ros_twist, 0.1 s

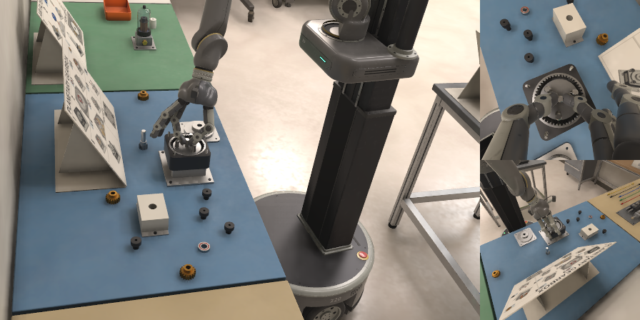R 574 105 105, 29 39 -87, 84 -55 3, 5, tips 0 -15 175, 30 94 176, 0 13 177, -30 94 176. Base. Camera 1038 1364 1044, -37 -72 -59, -92 37 12

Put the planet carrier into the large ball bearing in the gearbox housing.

twist: {linear: {x: -0.003, y: 0.001, z: -0.026}, angular: {x: 0.00, y: 0.00, z: 0.00}}
gripper: {position: 0.000}
thumb: {thumb_x: 0.000, thumb_y: 0.000, thumb_z: 0.000}
index: {index_x: 0.000, index_y: 0.000, index_z: 0.000}
middle: {middle_x: 0.000, middle_y: 0.000, middle_z: 0.000}
ring: {ring_x: 0.000, ring_y: 0.000, ring_z: 0.000}
cmd_vel: {linear: {x: 0.000, y: 0.000}, angular: {z: 0.00}}
